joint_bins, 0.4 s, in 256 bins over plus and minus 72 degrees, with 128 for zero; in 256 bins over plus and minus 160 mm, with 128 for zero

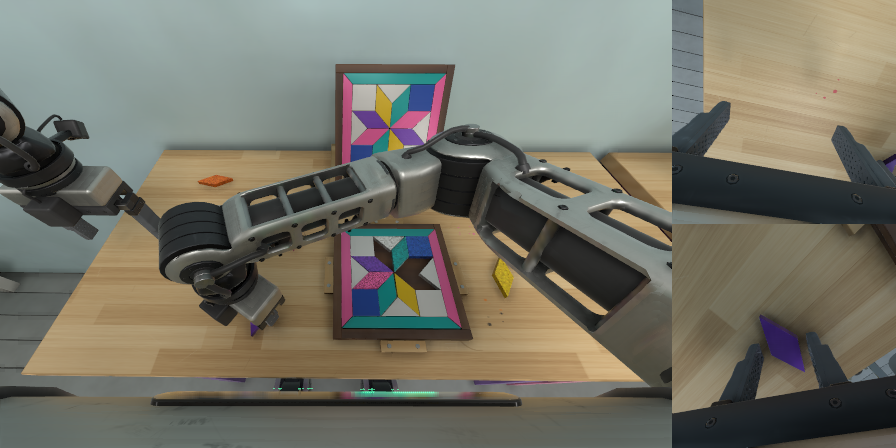R joints 73 -11 -96 101 -107 91 -34, 228 128 880, 0 0 -100, -54 -84 0, 47. L joints 81 85 -84 125 -92 88 39, 330 348 952, 0 0 -100, -1 -100 0, 110. Torso joints 423. Base. Head 0 55. Camera 112 0 1285, 57 0 -82, 0 -100 0

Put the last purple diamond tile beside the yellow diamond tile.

128 128 128 128 128 128 127 43 128 128 128 128 128 128 128 255 128 128 128 128 128 128
